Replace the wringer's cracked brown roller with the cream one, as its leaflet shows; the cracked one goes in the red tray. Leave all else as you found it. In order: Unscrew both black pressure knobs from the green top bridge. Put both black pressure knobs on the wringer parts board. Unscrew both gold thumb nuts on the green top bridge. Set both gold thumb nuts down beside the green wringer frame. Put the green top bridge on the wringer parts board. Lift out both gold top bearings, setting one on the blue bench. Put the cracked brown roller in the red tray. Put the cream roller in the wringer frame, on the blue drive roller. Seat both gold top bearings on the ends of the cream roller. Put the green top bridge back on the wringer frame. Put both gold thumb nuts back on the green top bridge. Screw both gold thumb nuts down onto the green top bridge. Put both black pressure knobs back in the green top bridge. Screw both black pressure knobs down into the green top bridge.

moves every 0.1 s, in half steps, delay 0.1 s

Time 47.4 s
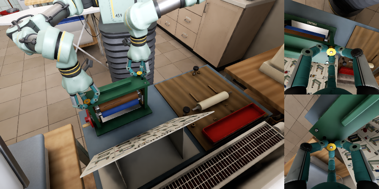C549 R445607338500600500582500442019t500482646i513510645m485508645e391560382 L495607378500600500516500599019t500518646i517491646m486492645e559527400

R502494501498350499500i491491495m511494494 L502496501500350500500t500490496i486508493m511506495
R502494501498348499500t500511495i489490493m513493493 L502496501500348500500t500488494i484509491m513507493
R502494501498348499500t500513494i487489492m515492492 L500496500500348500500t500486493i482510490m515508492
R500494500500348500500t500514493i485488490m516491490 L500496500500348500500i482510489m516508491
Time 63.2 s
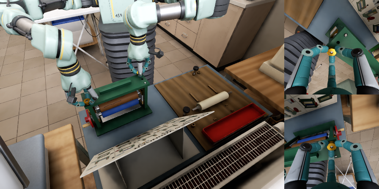C549 R445606338500600501401500511019t500482645i515509645m485508645e391540383 L494606378500600500534500406019t500518645i515491645m485492645e562543398

R502496501497348500500 L504496501500348500500
R503496500498348499500 L503496502500346500500
R503496500498348499500m519494490 L505496504500346500500
R503494500498348499500 L505496504500348500500
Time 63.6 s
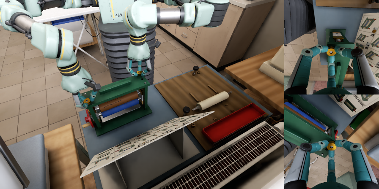C549 R445606338500600500429500429019t500482645i515509645m485508645e391537383 L495606378500600499595500468019t500517645i516491645m486491645e562551397

R503494500498348499500 L503498502502348501500
R504496501498374499500 L502498504502376501500
R504496501500422500500 L502496504500422500500
hold
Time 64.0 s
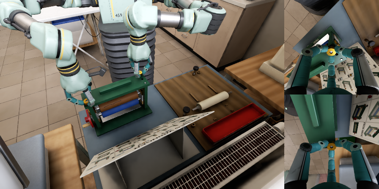C549 R445606338500600500496500400019t500482645i515509645m485508645e392534383 L495606378500600500591500541019t500517645i516491645m486491645e562557397

hold
hold
Lt500490495i482510490m516509491
Rt500510496i488492494m514495493 Lt500492496i486508492m512507493
R503496502498504499500t500503499i496497498m505499498 L502496504500504500500t500497499i495503498m504502498
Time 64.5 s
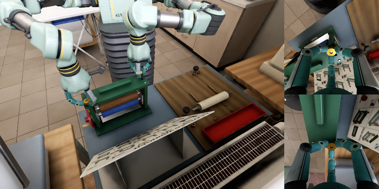C549 R445606338500600501500501400019t500482645i515509645m485508645e392534383 L495606378500600500590500544019t500517645i516491645m486491645e561557397

R503496502498516499500t500499500i501500500m499500500 L502496504500516500500t500501500i501500500m500499500
R503496502499556502500t500498500i502501500m498501500e502516497 L502498504500556500500t500502500i502499500m499499500
R503496502499600502500t500497500i502502500m498502500 L503498502500600500500t500503500i503499500m498498500
R502498504502634501500t500497500i503502500m497502500 L503498502500632500500t500503500i503499500m498498500
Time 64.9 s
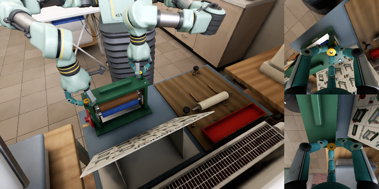C549 R445606337500600500483500401024t500479646i517509645m483509646e392536383 L495606378500600500596500528024t500519645i518489645m483490646e562555397

R500498503500646500500 L500498503500644500500
R500498503500650500500 L500496503500648500500t500502500m498498500
R500496503500650500500 L499496502500650500500t500503501i502499501m497498501
R500496503502650501500t500499500i502501500m498502500 L500498503500650500500t500503501m497499501
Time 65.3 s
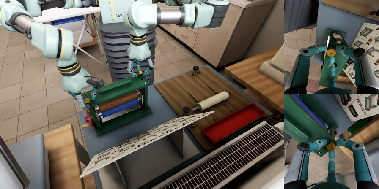C549 R445606337500600500415500447030t500476646i520511645m481511646e391538383 L495606378500600500585500447030t500522645i520489646m481488646e562547397

R502498504502650501500t500498500i502502501m497502501 L500498503500650500500t500503501i502499501m497499501
R500498503502650501500i502502501m497502501 L500498503500652500500
R502498504499650502500i502501501 L502496501500652500500i501499500
R500498503499652502500 L502498501500650500500m499500500
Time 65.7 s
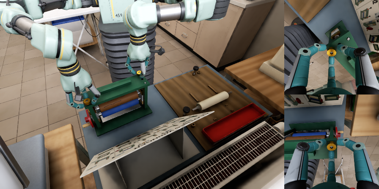C549 R445606337500600500405500532035t500475646i522513646m478512646e390541383 L495606378500600500513500401035t500525646i522488647m478487647e562541398

R502496504500652500500 L500496503500650500500t500501500
R500496503502652501500t500499500 L500498503500650500500
R500498503502650501500e506532495 L500498503500650500500
R500498503502650501500 L502498501500650500500
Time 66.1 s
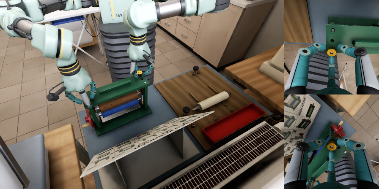C549 R445606338500600500465500594036t500474646i523513646m478513646e390545382 L495606378500600500431500427036t500526646i522487646m477487647e561535398

R500498503500650500500 L503496502500650500500
R500496503499650502500 L503496502500650500500
R500496503500650503500 L502498504500650500500
R502498504502650501500 L500498503500652500500
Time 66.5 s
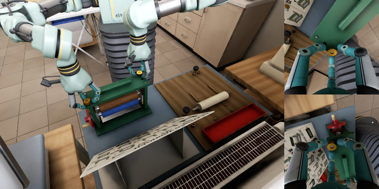C549 R445606338500600500550500586036t500474646i523513646m478513646e390549382 L495606378500600500400500507036t500526646i523487646m477487647e560531399

R502498504502650501500 L500498503500652500500
R500498503500650500500 L500496503500650500500
R500498503500650500500 L500498503500650500500
R500498503500650500500 L500498503500650500500
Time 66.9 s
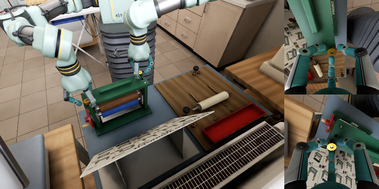C549 R445606338500600500599500516036t500473646i523513646m478513646e390554382 L495606378500600500442500581036t500526646i523487646m477487647e559527400

R502498504502642501500 L502498501500642500500
R503496502502602501500 L502496501500602500500
hold
R502496501500520500500 L500498503500520500500
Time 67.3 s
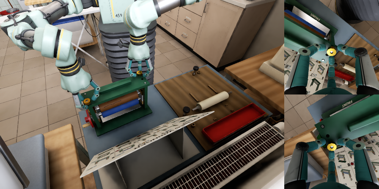C549 R445606338500600500584500445036t500473646i523513646m478513646e391557382 L495606378500600500512500599036t500526646i523487646m477487647e558525400

R500498503 L500498503
hold
hold
Rt500507500i493496500m507496500 Lt500492500i493504500m507504500
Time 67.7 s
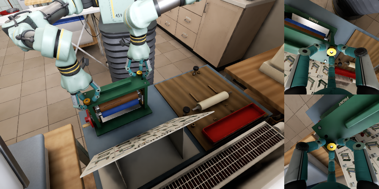C549 R445606338500600500581500441036t500473646i523513646m478513646e391558382 L495606378500600500517500599036t500526646i523487646m477487647e558525400

Rt500511500i490495500m509495500 Lt500489500i491506500m510506500
Rt500508501i494497500m504498500 Lt500499500i498501499m503502499
Rt500503498i494497497m506496497 Lt500495498i492505496m508505496
Rt500507496i489493493m512493493 Lt500489494i485509491m514508491
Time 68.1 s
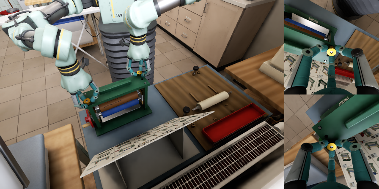C549 R445606338500600500581500442022t500481647i516510647m483510647e391558382 L495606378500600500517500599023t500521646i517490646m484491646e558525400

Rt500512493i483490489m518490489 Lt500484493i481511489m518510489
R500496503500474500500 L502496504500472500500t500488495i484508492m514508493
R500494503500426500500m517491491e503492500 L502496504500426500500t500491496i487506494m510505495
R500494503498382499500i483490491 L500496503500382500500
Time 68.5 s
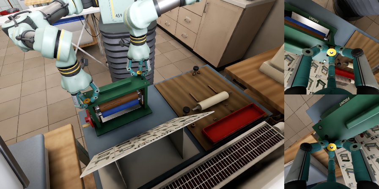C549 R445606338500600500589500454020t500482645i515509645m484508645e391557382 L495606378500600500501500600020t500519646i516491645m486492645e558525400

R500494503498358499500t500512494m518491490 L502496501500360500500m511506494e506524495
R500494503498352499500i483489490m519490490 L502496501500352500500i486507493m512507494
R500494503498350499500 L502496501500348500500t500489495i484508492m514508493
R500494503498348499500 L502496501500348500500t500487494i482509490m515509491
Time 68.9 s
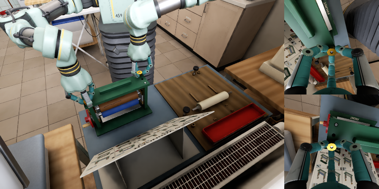C549 R445606338500600500593500536019t500482645i515509646m484508646e390553382 L495606378500600500427500568020t500519646i516492645m485492645e560529399

R500494503498348499500m519491489 L500496503500348500500t500486493m517509490
R500494503498348499500 L502496501498348499500
R500494503498348499500 L502496501498348499500
R500496503498348499500 L502496501498348499500
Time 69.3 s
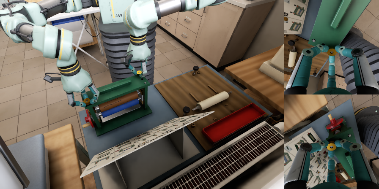C549 R445606338500600500530500595019t500482645i515509646m484508646e390548382 L495606379500600500401500486019t500519646i515492645m485492645e560532399

R500494503497348500500 L502496501499348502500
R502494501497350500500 L502496501499348502500e508536496
R502494501498350499500 L502496501500348500500
R500494500500348500500 L502496501500348500500
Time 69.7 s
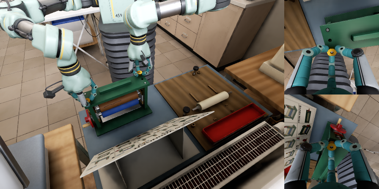C549 R445606338500600500446500584019t500482645i515509646m484508646e390543382 L495606379500600500449500414019t500519645i515492645m485492645e562538398

R502494501498348499500 L503496500500348500500
R502494501498348499500 L503496500500348500500
R502494501498348499500 L503496502500348500500
R502494501498348499500 L503496502500348500500
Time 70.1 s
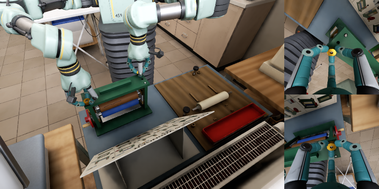C549 R445606338500600500401500511019t500482645i515509646m484508646e391539383 L495606378500600500535500406019t500518645i515491645m485492645e562543398

R502494501498348499500 L503496502500348500500
R502494501498348499500 L503496502500348500500
R503494502498348499500t500513494i484488490 L503496502500348500500
R503494502498348499500 L503496502501348498500e492548497
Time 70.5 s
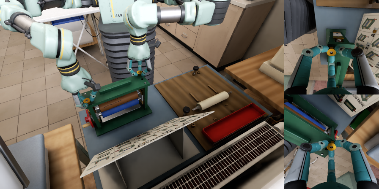C549 R445606338500600500429500429019t500482645i515509646m484508646e391536383 L495606378499600500595500468019t500518645i515491645m485491645e563549397

R503494502498348499500 L503496502501348498500t500488494i482509489m517510489
R503494502500374500500 L503496502500374500500
R503494502500422500500 L503496502500422500500
hold
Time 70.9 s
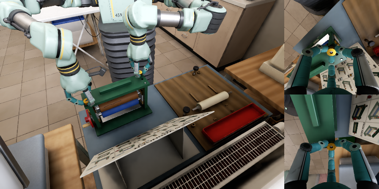C549 R445606337500600500496500400019t500482645i515508646m485508646e392534383 L495606378500600500591500541019t500518645i516491645m486491645e562556397

hold
hold
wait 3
R502496504499504502500t500507497i491494496m510496496 L502496504498504499500t500494497i490505495m509505495
R502496504499514502500t500500499i499500500m501500500 L502496504498516499500t500499500i499500500m501500500
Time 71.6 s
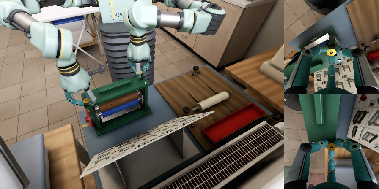C549 R445606337500600500500500400020t500482645i515508646m485508646e392534383 L495606378500600500590500544019t500518645i516491645m486492645e562556397

R502496504500556500500t500499500i501501500m499501500e502516497 L502496504500556500500t500502500i501499500m499499500
R502496504500600500500t500498500i502501500m498501500 L502496504500600500500t500503500i502499500m498499500
R500498503500632500500t500497500i503502499m497501499 L500498503500632500500t500504500i503499500m498498500
R500496503502646501500t500495500i505503500m495502500 L500498503500646500500t500503500i503499500m498498500
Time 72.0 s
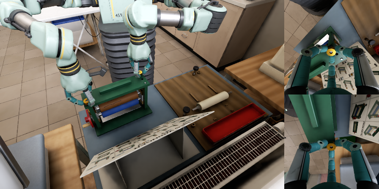C549 R445605338500600500464500407025t500479646i517509646m482510646e391536383 L495605378500600500600500509025t500521645i518489646m482491646e562552397

R500498503502650501500i505503500m495503500 L500498503500650500500i503500500
R500498503502650501500t500497501i504503501 L500498503500650500500t500502500i502499500m497498500
R500498503500650500500 L500496503500650500500t500502501i502499501m497498501
R500496503499650502500 L500496503500650500500t500503501m497498501
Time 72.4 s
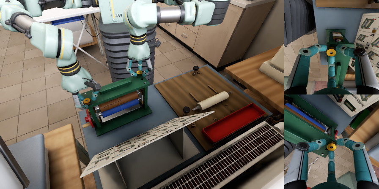C549 R445605338500600500406500467036t500474646i522512646m477512646e391538383 L495606378500600500571500430031t500524646i521488646m480488646e562545397

R499498504499650502500 L500496503500650500500
R500498503502650501500 L500498503500650500500i501499500m498499500
R500498503500652500500e505526494 L502498501500650500500
R500498503500652500500 L502498501500650500500
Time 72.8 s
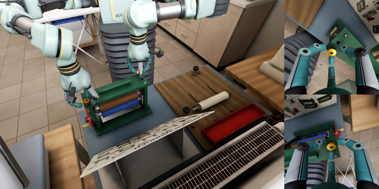C549 R445605337500600500415500552037t500474647i523513647m477513646e390541383 L495605378500600500491500400036t500526646i522487647m478487646e562539398

R502498504500650500500 L502496501500650500500
R502496504502650501500 L500498503500652500500
R500496503502650501500 L500498503500652500500
R500496503502650501500 L500498503500650500500
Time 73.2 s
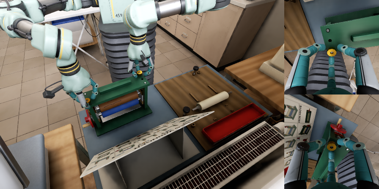C549 R445605338500600500486500599037t500474647i523513647m477513646e390545382 L495605378500600500417500444037t500526646i523486647m477487646e561534398

R500498503502650501500e505534496 L502496504500650500500
R500498503502650501500 L503496502500650500500
R500498503502652501500 L500496503500650500500
R502498501500652503500 L500498503500650500500
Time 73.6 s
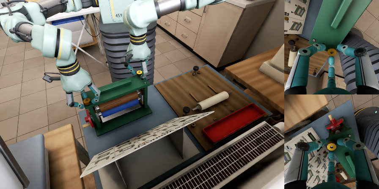C549 R445605338500600500568499574037t500474647i523513647m477513646e390550382 L495605378500600500404500528037t500526646i523486647m477487646e560529399

R503496502500650503500 L500498503500650500500
R502498504499650502500 L503498502500652500500
R500496503499650502500 L502498501500652500500
R500498503500642500500 L502498501500642500500
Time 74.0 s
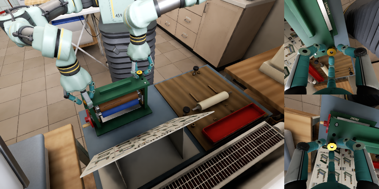C549 R445605338500600500600500494037t500474647i523513647m477513646e390555382 L495605378500600500461500592037t500526646i523486647m477487646e559526400

R500496503500602500500 L500498503500602500500
hold
hold
R503498502500504500500 L500496503500504500500
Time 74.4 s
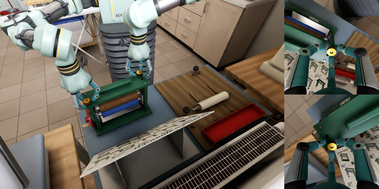C549 R445605338500600500582500442037t500474647i523513647m477513646e391557382 L495605378500600500515500599037t500526646i523486647m477487646e558525400

hold
hold
Rt500509500i493496500m507497500 Lt500492500i493505500m507504500
Rt500503500i498499500m501500500 Lt500489500i490506500m510506500
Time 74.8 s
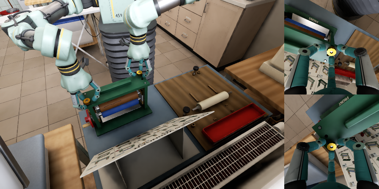C549 R445605338500600500581500442036t500474647i523513647m477513646e391557382 L495605378500600500516500599036t500526646i522487647m477487646e558524400

Rt500507497i491495496m508495497 Lt500498499i496502498m503502499
Rt500505500i495497500m504498500 Lt500493497i490506495m509506496
Rt500504501i497498501m503499501 Lt500488494i484510491m514509492
Rt500499500i499500500m499501500 Lt500485493i480512489m518510490
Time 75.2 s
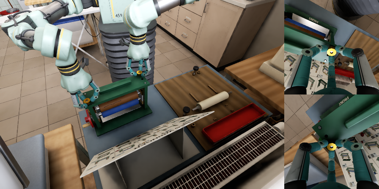C549 R445605338500600500581500442023t500481646i517510646m483510646e391557382 L495605378500600500516500599021t500519646i516490646m485491645e558525400

Rt500505497i492495495m507496496 L503498502t500491496i487508493m511506494
Rt500511493i484491490m515491491 Li487507493
Rt500509495i488493493m511493494
Rt500508496m510494495 Lt500489495i485508492m513507493
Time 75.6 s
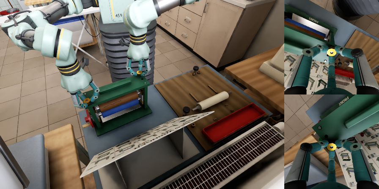C549 R445606338500600500581500442020t500482645i515510645m485509645e391557382 L495605378500600500516500599020t500518645i516491646m485491645e558525400

R500496503500474500500m509494496 L503498502500474500500t500488494i483509490m515509491
R500496503500426500500i489492494 L503496502500426500500t500486493i481510489m517510490
R500494503500382500500 L503496502500382500500
R500494503498358499500m510495495 L503496502500358500500
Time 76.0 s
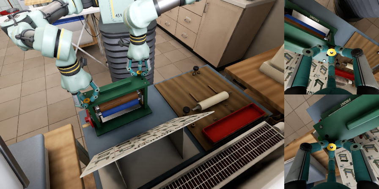C549 R445606338500600500593500463020t500482645i515510645m484509645e391555382 L495605378500600500493500600019t500518645i516491646m486491645e558525400

R500494503498352499500t500510496i488491493m512494494 L503496502500350500500m516510491
R500494503498350499500t500511495i486490491m514493493 L502496501500348500500e509528495
R500494503498350499500t500513494i484488490m515491492e504480498 L502496501500348500500
R500494503498348499500 L502496501500348500500
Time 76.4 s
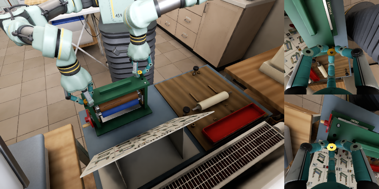C549 R445605338500600500589500546020t500483645i515510645m485509645e390550382 L495605378500600500419500559019t500518645i516492646m486491645e560529399

R500494503498348499500 L500496503500348500500
R502494501498348499500 L500496503498348499500
R502494501498348499500 L502496504498348499500
R502494501497348500500 L503494502498348499500
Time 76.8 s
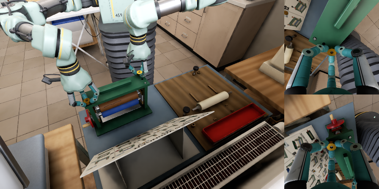C549 R445605338500600500520500598020t500483645i515509645m485509645e390546382 L495605378500600500403500474019t500518645i516492646m485491645e561533398

R502494501497348500500 L502494501499348502500i481508489m516510490
R502492501497348500500 L502494501499348502500
R502492501500348500500 L502494501499348502500
R502492501500348500500 L502494501500348500500
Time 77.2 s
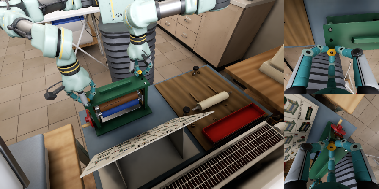C549 R445605338500600500436500577020t500483645i515509645m485509645e390542383 L495605378500600500459500409019t500518645i515491646m485491645e562538398

R502492501498350499500 L500494503500348500500
R500492503498350499500 L500494503500348500500
R502492504498348499500 L500494503500348500500
R502492504498348499500 L502494501500350500500
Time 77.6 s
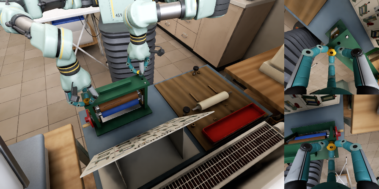C549 R445605338500600500400500500020t500482645i515509645m484508645e391538383 L495605378500600500545500411019t500517645i515490646m485491645e562543398

R502492504498348499500i486488490m516493492 L502494501500350500500
R502494504500348500500 L500494503500348500500e495544496
R500498503500348500500 L502498504500348500500t500488494i482511489m518510489
R502498501500348500500i484489490m513491492 L500498503500348500500
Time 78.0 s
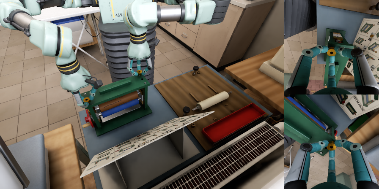C549 R445604338500600500438500422019t500482645i516508645m486510645e391535383 L495604378500600500598500479019t500517645i515490645m484491645e562550397

R502496501500376500500 L502498501500376500500
R500496503500422500500 L502498501500422500500
hold
R500498503500490500500t500511494i487491492m509493495
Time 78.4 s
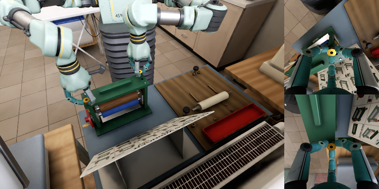C549 R445604338500600500498500400019t500482645i516508645m486509645e392533383 L495605378500600500590500543019t500517645i515491645m485491645e562554397

Rt500509495i489493494m506495496
hold
hold
R502494504i490492494m507494496 L502494501
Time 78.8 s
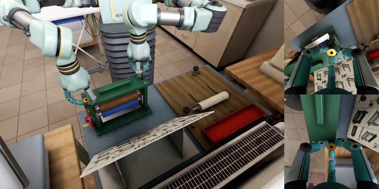C549 R445605338500600500500500400020t500482645i516508645m485509645e392534383 L495605378500600500590500544019t500517645i515491645m485491645e562554397

R502486504500502500500 L503486502
R502468504500510500500 L503470502500506500500
R498450506500526500500 L509458507500516500500t500487494i481509490
R489446517500562500500 L534480521500542500500
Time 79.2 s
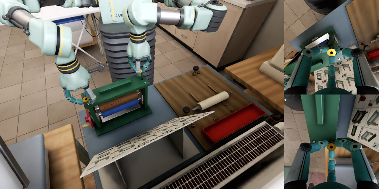C549 R445602338500600500497500400020t500482645i516508645m485509645e392531384 L495602378500600500590500543019t500517645i515491645m485491645e562552397

R475456532500596500500 L562516538499566502500t500490496i484507492m515508492
R457486552500620500500 L588556553499588502500t500492497i487506494m512506494
R443514567500630500500t500511495i488491493m509494496 L605580561499596502500t500491496i486507493m513506493
R434538575500632500500t500513494i486490491m511493494e413544534 L608596564500602500500t500489495i484508492m515507492
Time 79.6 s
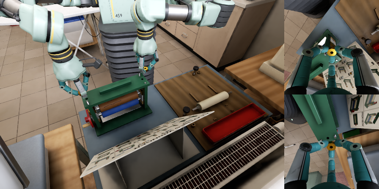C549 R440596343500600500446500416020t500482645i516508645m485509645e383530388 L505606384499600499600501505020t500518646i515490646m485492645e576553404

R431548576500634500500t500514493i484489490m513491493e413556536 L603606560500606500500t500487494i482509490m517508490
R435556571500636500500e425560535 L589620554500610500500t500486493i482510489m518509489
R442564564502636501500 L576630546500610500500
R454576553503636500500 L556638536500608500500
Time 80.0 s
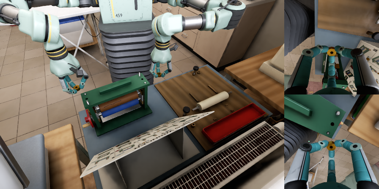C549 R429605355500600499402500479019t500482645i515508645m485509645e368540395 L522625394499600500584501446019t500518646i515491646m485491645e591561415

R464584540501636498500 L540638524499604502500
R475594529500636500500 L525622514499588502500
R482600519500636500500 L511598509497568500500
R490608513500634500500 L504568505497542500500
